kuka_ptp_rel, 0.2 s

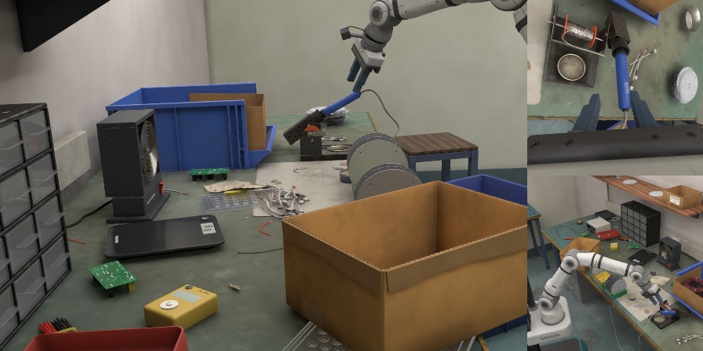R joints 31 28 75 1 45 -68, 669 -362 962, 46 -26 -85, 48 -73 49, 42. Torso joints 296. Camera 250 1390 1201, 36 -89 -27, -93 -36 -5

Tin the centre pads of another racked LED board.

PTP_REL {A1 0.70, A2 1.06, A3 -1.51, A4 0.33, A5 -0.38, A6 -1.10}
